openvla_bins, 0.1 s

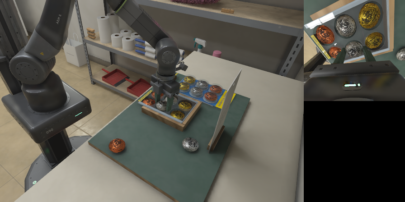R 46 12 791, -3 77 63, 66 49 -57, 54. Base. Camera 573, 3 -77 -64

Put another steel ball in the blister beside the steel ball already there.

128 128 128 128 128 128 154 128 128 128
